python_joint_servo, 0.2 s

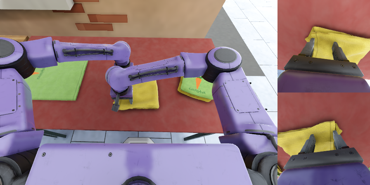R joints 91 7 80 104 -62 -96 124, 355 75 45, 0 0 -100, -1 100 0, 60. L joints 104 27 65 98 -56 -83 -89, 489 76 44, 0 0 -100, 1 -100 0, 60. Torso joints 695. Base. Head 0 62. Camera 115 0 592, 47 0 -88, 0 -100 0
right.servo_j([1.597, 0.130, 1.392, 1.810, -1.081, -1.672, 2.171])
right.gripper.move(0.060)
left.servo_j([1.812, 0.469, 1.131, 1.709, -0.976, -1.449, -1.551])
left.gripper.move(0.060)
torso.move(0.695)
base.move(0.000, 0.000, 0.000)
head.move(0.001, 1.081)

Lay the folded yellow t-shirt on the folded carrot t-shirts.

right.servo_j([1.575, 0.128, 1.372, 1.807, -1.117, -1.650, 2.164])
left.servo_j([1.788, 0.459, 1.120, 1.697, -1.003, -1.424, -1.556])
base.move(0.000, 0.000, 0.001)
head.move(-0.001, 1.081)
